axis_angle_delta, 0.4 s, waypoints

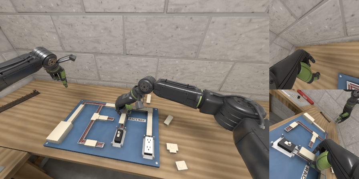R 456 131 64, 0 4 -100, 1 100 4, 12, tips 15 28 124, 15 64 125, 6 45 63, -11 43 56, -22 42 50. L 563 514 152, 0 0 -100, -76 -65 0, 22, tips 15 -21 124, 15 -73 125, 6 -43 74, -10 -40 66, -21 -39 59. Base. Camera 109 17 496, 79 12 -60, 16 -99 0

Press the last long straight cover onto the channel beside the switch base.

right position: 0.0 0.0 -1.5; rotation: -0.75 0.66 0.01 0.5; gripper: 0.0; thumb: 0.1 1.1 -0.3; index: 0.2 -1.0 -0.3; ring: 0.0 0.0 0.0; little: 0.0 0.0 0.0
left position: 0.0 0.0 0.0; rotation: 0.69 0.72 0.07 0.1; gripper: 2.2; thumb: 0.0 0.0 -0.1; index: 0.0 0.0 0.0; middle: 0.0 0.0 0.0; ring: 0.0 0.0 0.0; little: 0.0 0.0 0.0
base: 0.0 0.0 0.0
